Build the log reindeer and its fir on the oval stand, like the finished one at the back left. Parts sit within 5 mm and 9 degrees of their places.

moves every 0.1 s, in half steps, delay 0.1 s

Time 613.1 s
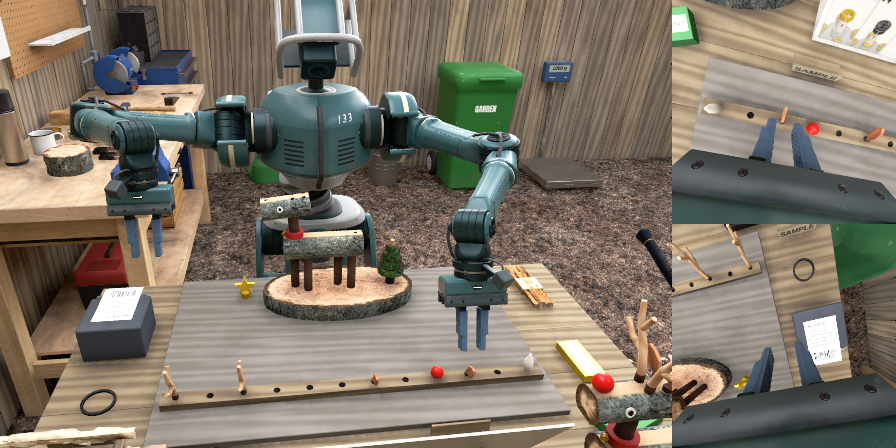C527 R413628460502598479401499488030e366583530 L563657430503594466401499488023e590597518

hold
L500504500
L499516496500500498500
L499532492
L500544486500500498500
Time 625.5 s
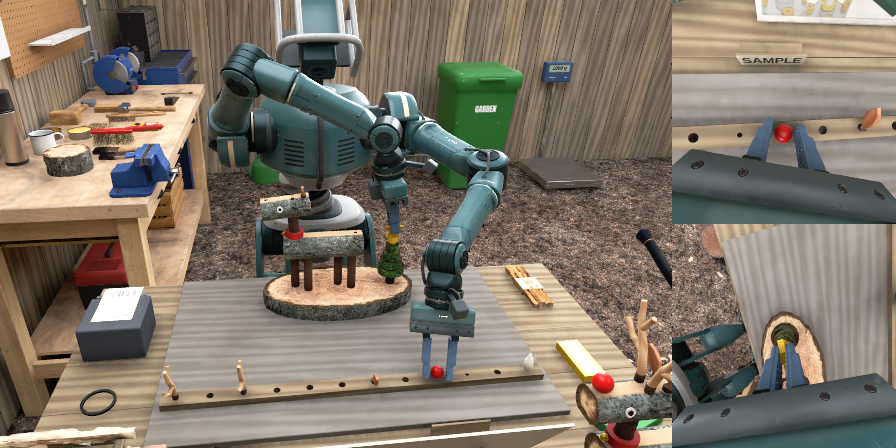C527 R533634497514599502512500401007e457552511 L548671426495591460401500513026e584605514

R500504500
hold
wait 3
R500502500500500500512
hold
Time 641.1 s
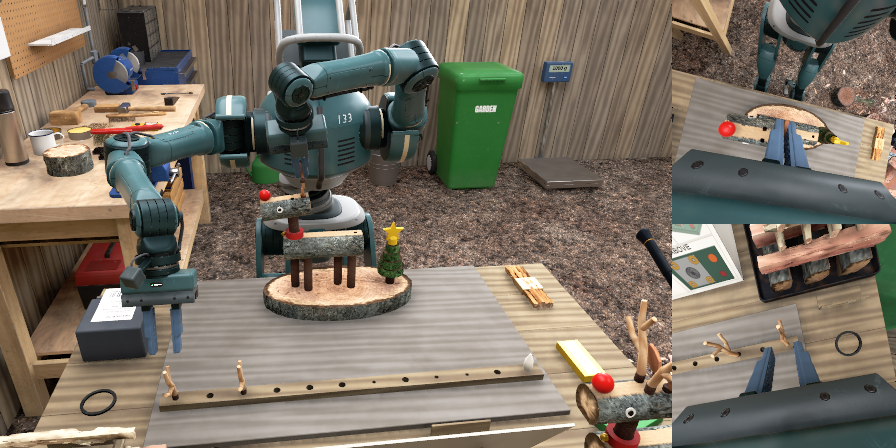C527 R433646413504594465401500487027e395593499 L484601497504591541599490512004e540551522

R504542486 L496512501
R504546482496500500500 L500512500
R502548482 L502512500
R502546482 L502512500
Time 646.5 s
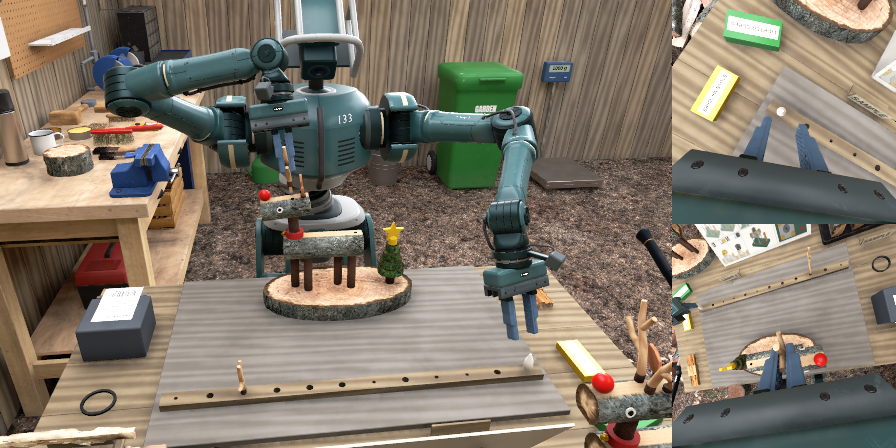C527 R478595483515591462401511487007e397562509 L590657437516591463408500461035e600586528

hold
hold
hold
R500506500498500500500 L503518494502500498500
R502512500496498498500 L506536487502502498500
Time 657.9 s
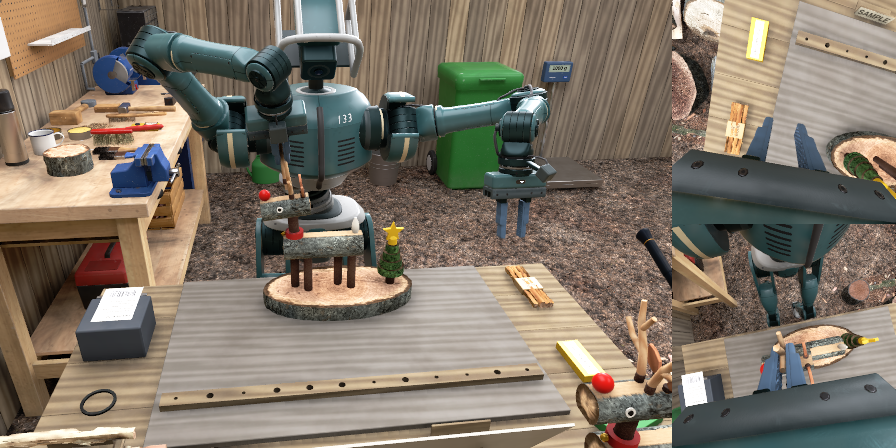C527 R475595499504591542599490512007e410545517 L592628482503598480401500486031e619582563

R508516503
R504514500
R502512500
R502510500
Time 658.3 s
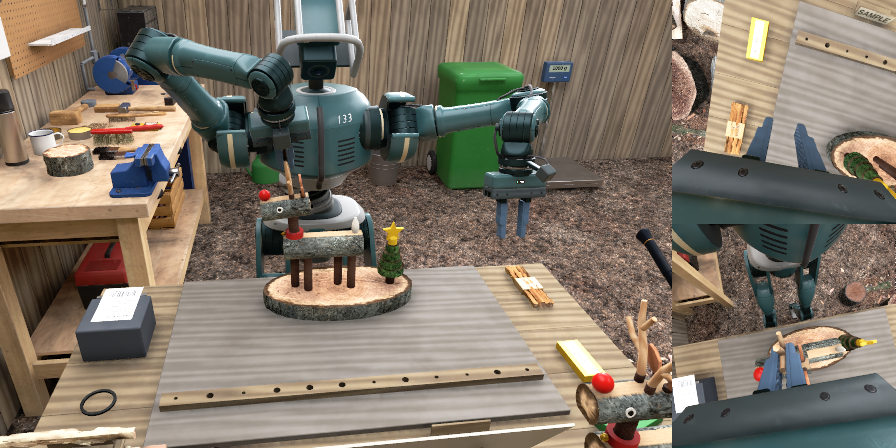C527 R476598499505590542599488512007e410546517 L592628482503598480401500486031e619582563

hold
hold
hold
R500504500
R500508498
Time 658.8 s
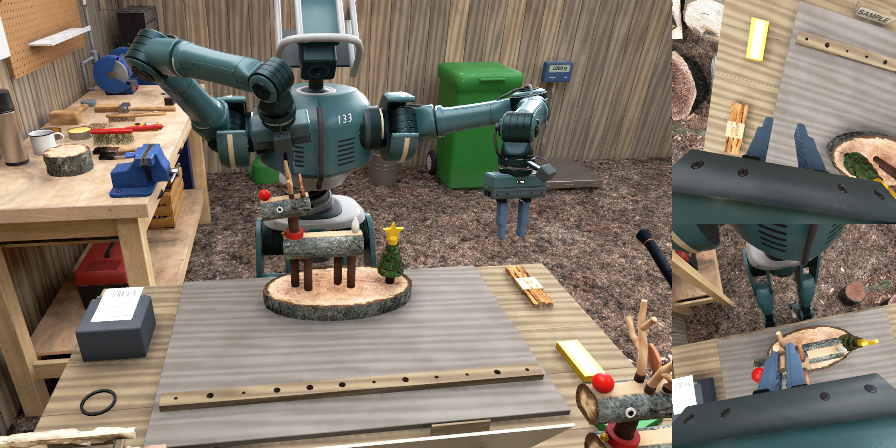C527 R476599499505590542599488512007e410546516 L592628482503598480401500486031e619582563

R500508498
hold
hold
hold
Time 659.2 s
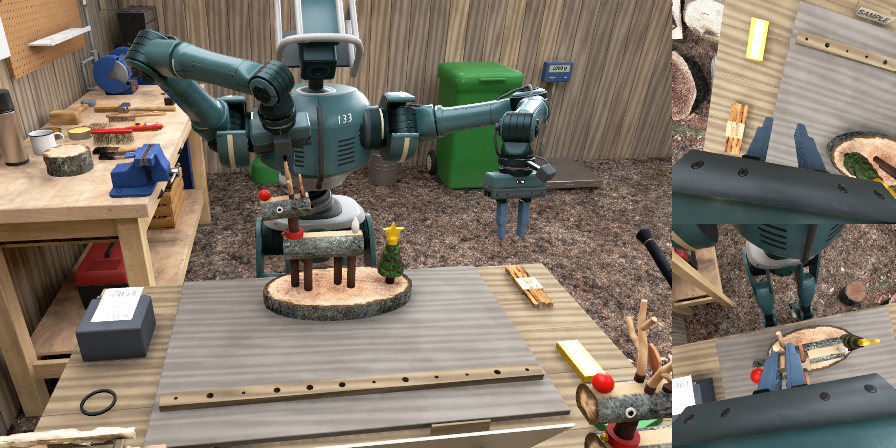C527 R476601499505590542599488512007e410546516 L592628482503598480401500486031e619582563

R500504500
R502508500502498500513
hold
R500504500500500500500
hold
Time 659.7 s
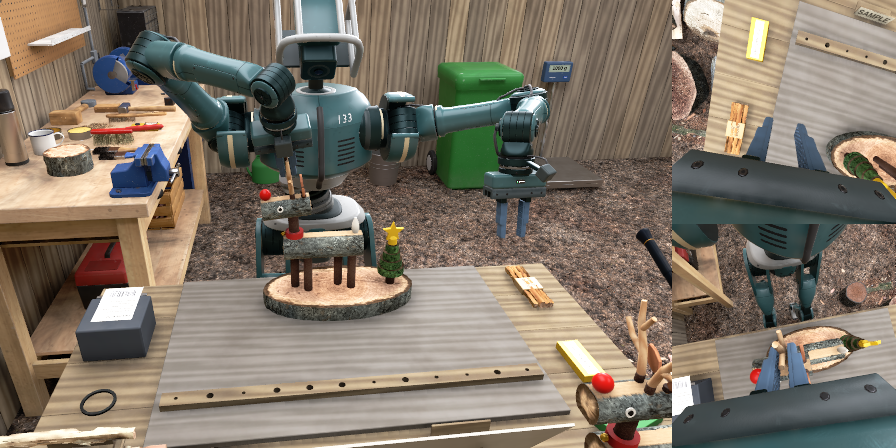C527 R477602499505590543598488513020e410547515 L592628482503598480401500486031e619582563

R498496500
R499480492
R498462484
R497448475
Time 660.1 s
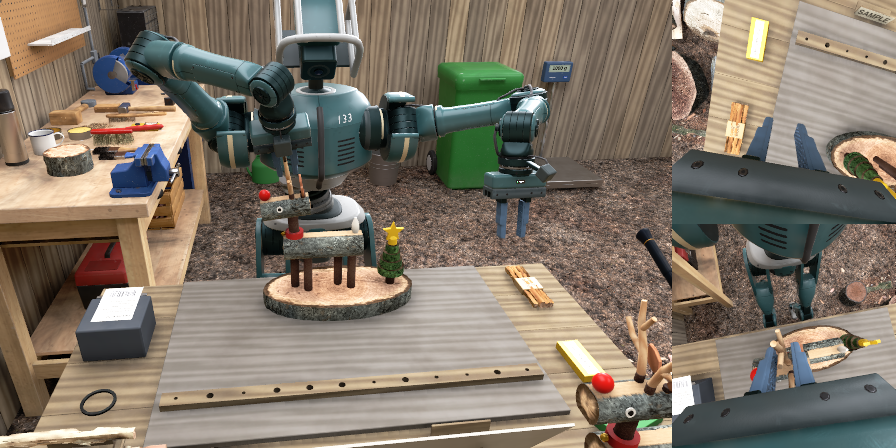C527 R476599498505590543598488513020e411546516 L592628482503598480401500486031e619582563

R495442473500498500500
R487454476494492499500
R478474481484484498500e494488513
R462502483474472495500e471492521
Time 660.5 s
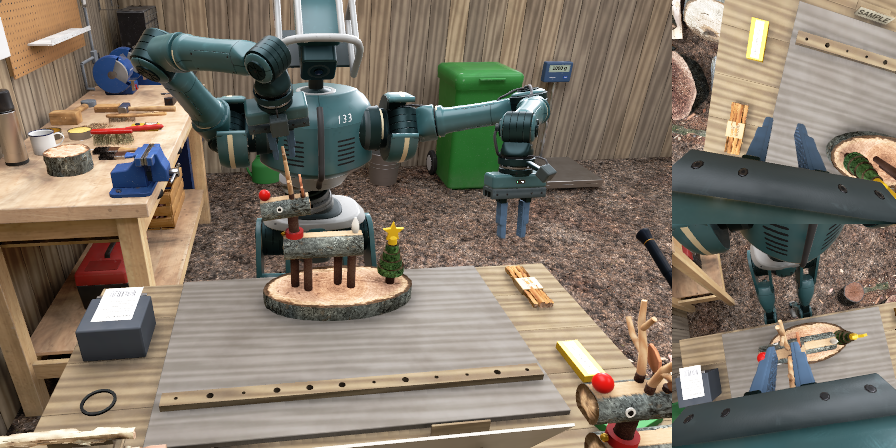C527 R475589493504591541598488515020e413545516 L592628482503598480401500486031e619582563

R449526486467462494500
R448542483461454489500
R454546484458450485480
R460546485458448479500
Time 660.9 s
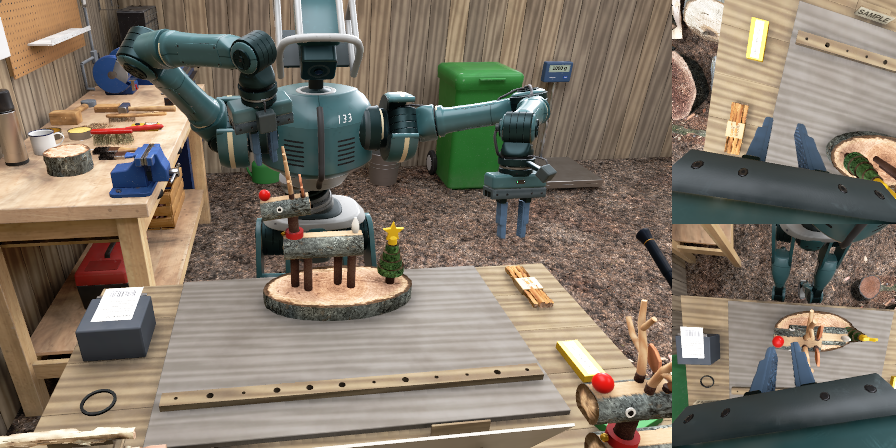C527 R464594489502599516587490548020e398547522 L592628482503598480401500486031e619582563

R465546488461446475500
R471546490463446471500
R475548493468448468500e409578533
R478548495472448464500e413590537
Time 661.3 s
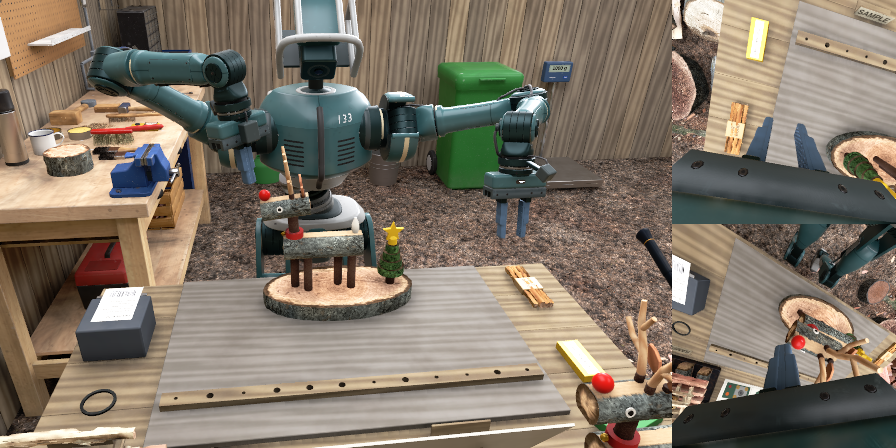C527 R457604487521597492559494580000e378562528 L592628482503598480401500486031e619582563

R482548498475448461500e422598541
R488552500479448459500
R494556503483448458500
R503560506489448458500
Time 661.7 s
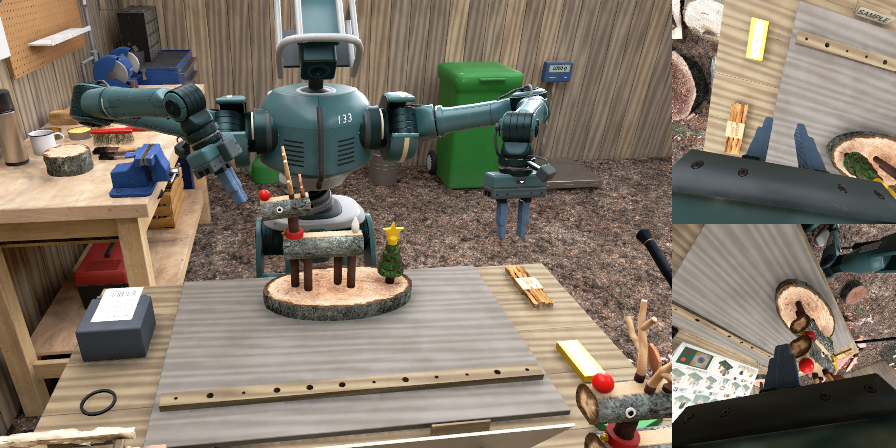C527 R454615487553585490523497597000e364582536 L592628482503598480401500486031e619582563

R513560508493452459500
R521548509496462467500
R523532507497474477500
R516516504497486490500
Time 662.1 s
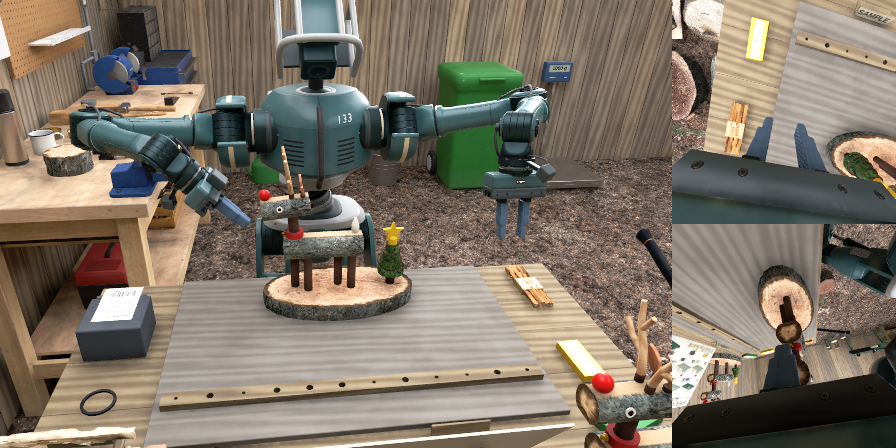C527 R457626488573568505494499600000e362590537 L592628482503598480401500486031e619582563

hold
hold
R512500503502500500500
R524500505
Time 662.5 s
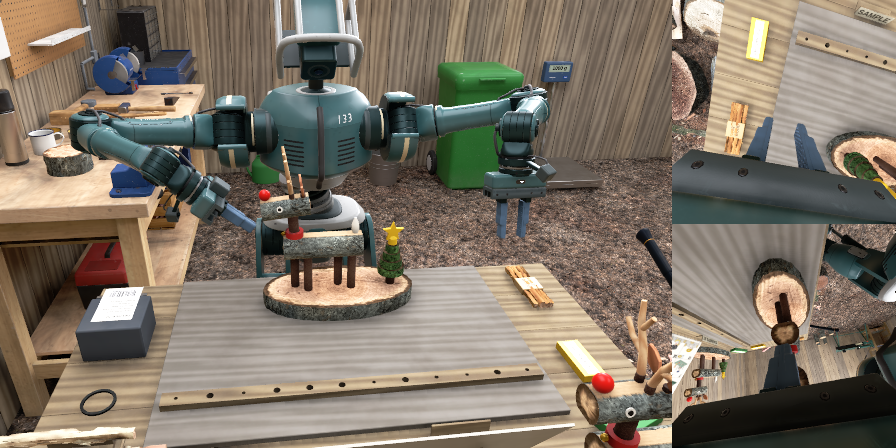C527 R459628489576565509488500599000e362590535 L592628482503598480401500486031e619582563

R528498503
R526494505
R520488504
R514480502
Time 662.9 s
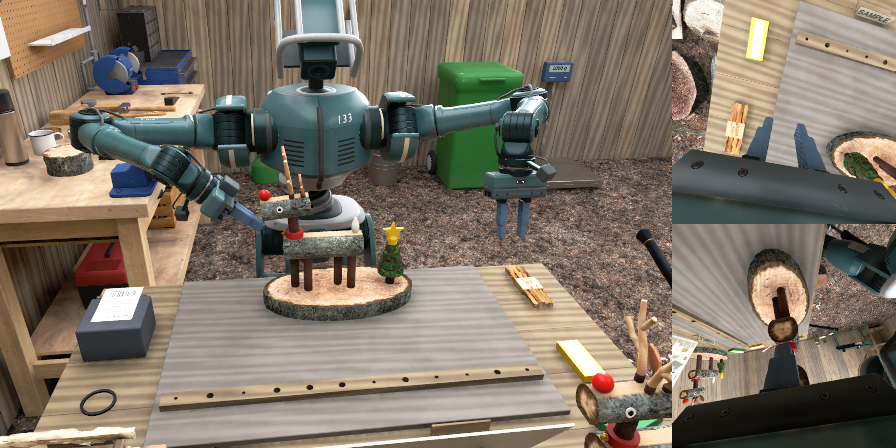C527 R464627490576565510487500599000e364589531 L592628482503598480401500486031e619582563

R510478501
R506480501
Re502490500
R498498500
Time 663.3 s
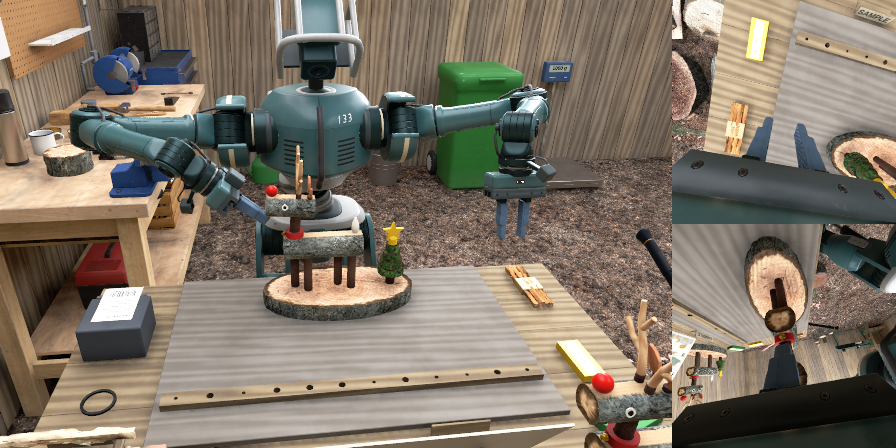C527 R466623490576565510487500599000e365587531 L592628482503598480401500486031e619582563

R494504499
R490508499
R488510499
R488510499
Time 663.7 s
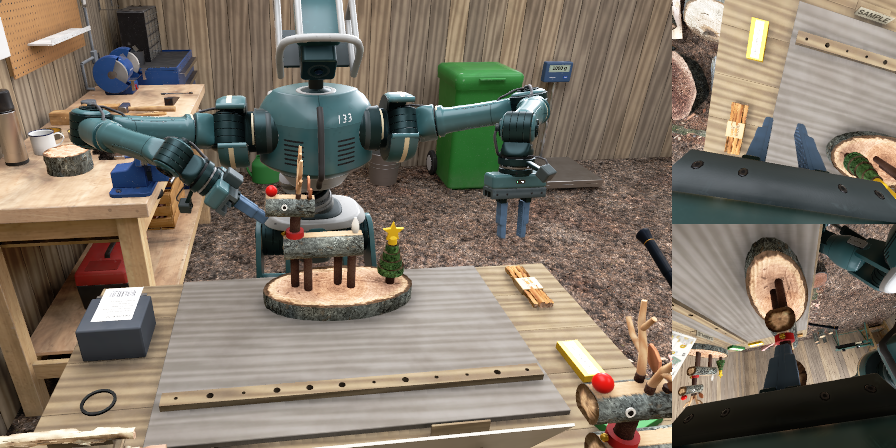C527 R465624490576565510487500599000e364588532 L592628482503598480401500486031e619582563

R490510499
R486508498
R470498496
R452486494500500500535
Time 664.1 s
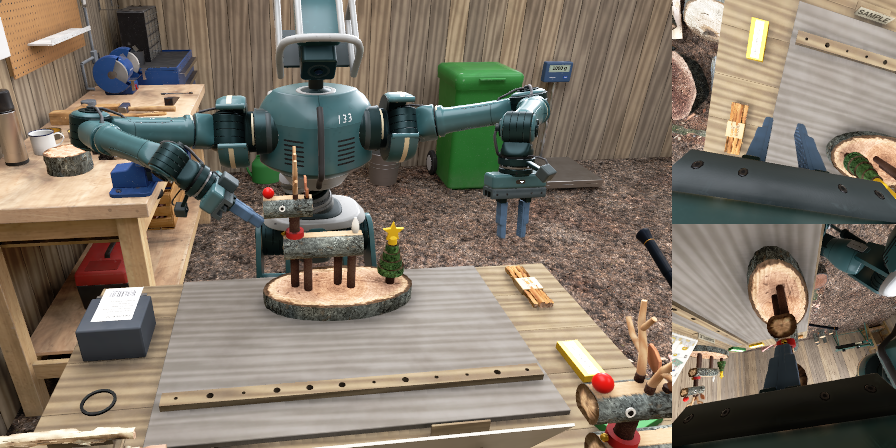C527 R462626490576565510487500599000e363589534 L592628482503598480401500486031e619582563

R440468493
R434456494
R444456495
R460468495
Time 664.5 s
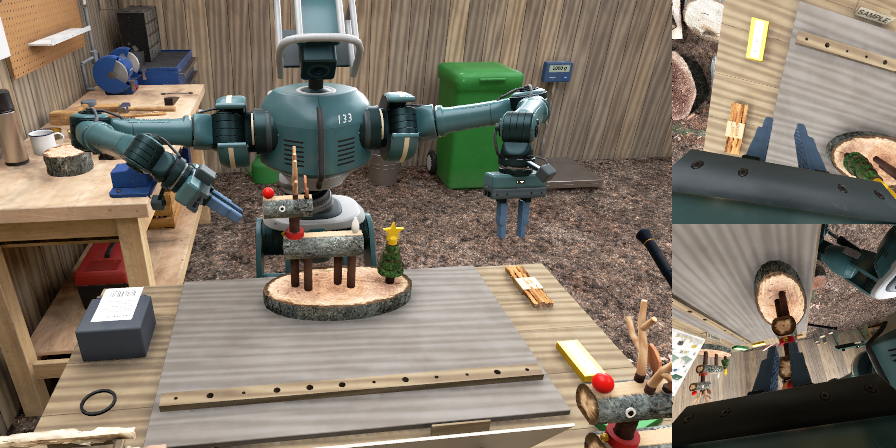C527 R449618488576564510488500599025e360592541 L592628482503598480401500486031e619582563

R480484498
hold
R500500500
hold
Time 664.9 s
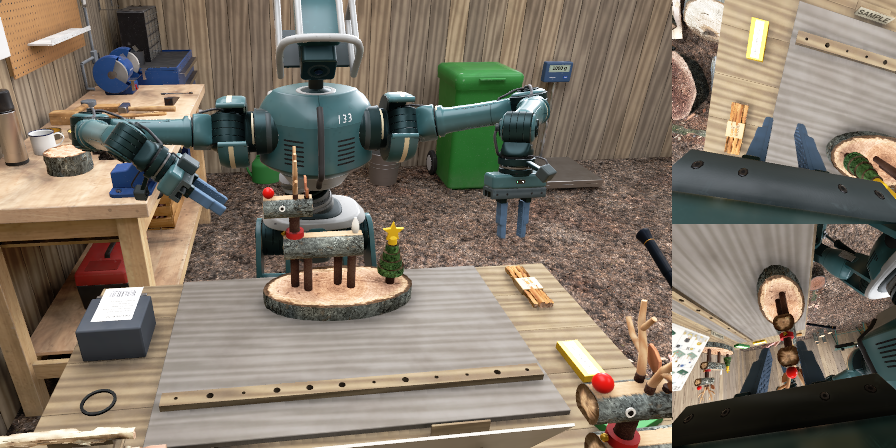C527 R445615488576565510487500599035e359592542 L592628482503598480401500486031e619582563

hold
hold
hold
hold
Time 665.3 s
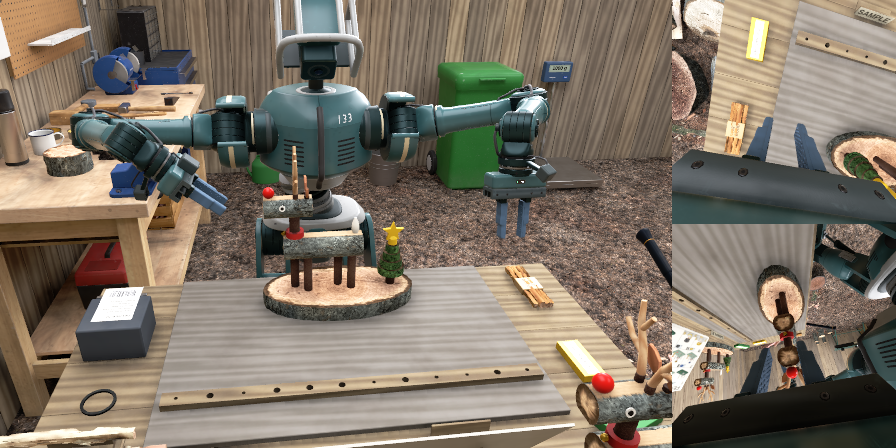C527 R445615488576565510487500599035e359592542 L592628482503598480401500486031e619582563

hold
hold
hold
hold
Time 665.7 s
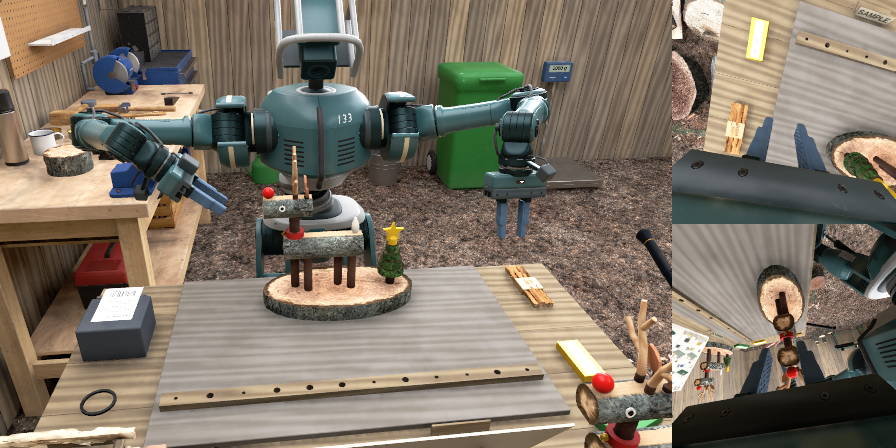C527 R445615488576565510487500599035e359592542 L592628482503598480401500486031e619582563

done
